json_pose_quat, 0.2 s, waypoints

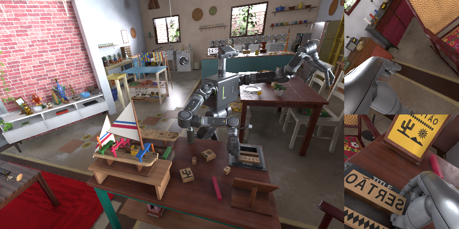R 436 -350 971, 15 9 -98, 61 -79 2, 23, tips 15 20 124, 15 71 126, 6 45 63, -10 43 56, -22 42 51. L 567 207 1343, 0 0 -100, -100 0 0, 96, tips 15 12 123, 21 -106 124, 4 -106 125, -13 -107 122, -28 -104 102. Base. Camera 891 -1081 1710, -76 47 -45, 56 82 -10
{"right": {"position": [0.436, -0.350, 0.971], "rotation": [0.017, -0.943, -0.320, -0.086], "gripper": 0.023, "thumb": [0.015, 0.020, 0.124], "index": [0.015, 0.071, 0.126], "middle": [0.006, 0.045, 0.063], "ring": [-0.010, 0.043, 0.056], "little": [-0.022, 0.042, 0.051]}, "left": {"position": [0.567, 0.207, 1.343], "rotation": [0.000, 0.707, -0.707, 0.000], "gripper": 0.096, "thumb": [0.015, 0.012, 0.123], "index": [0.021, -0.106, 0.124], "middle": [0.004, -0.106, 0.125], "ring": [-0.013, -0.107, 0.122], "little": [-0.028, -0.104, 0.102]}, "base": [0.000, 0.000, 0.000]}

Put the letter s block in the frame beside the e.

{"right": {"position": [0.436, -0.350, 0.970], "gripper": 0.008, "thumb": [0.015, 0.025, 0.124], "index": [0.015, 0.067, 0.125], "ring": [-0.011, 0.042, 0.056], "little": [-0.021, 0.041, 0.052]}, "left": {"position": [0.568, 0.207, 1.343], "rotation": [0.001, 0.707, -0.707, -0.001]}}
